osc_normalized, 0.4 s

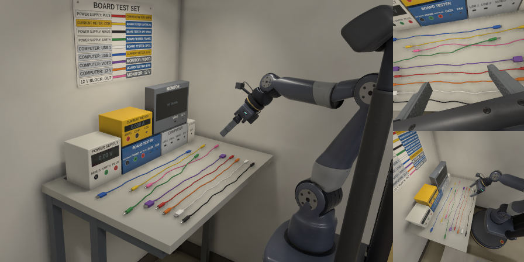R 412 -39 199, 61 14 -78, 21 -98 -1, 99. Base. Camera -85 1008 569, 49 -81 -32, -85 -53 6

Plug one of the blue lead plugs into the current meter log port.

[0.213, -0.092, -0.115, -0.008, -0.016, -0.435, -0.24, 0.000, 0.000, 0.000]
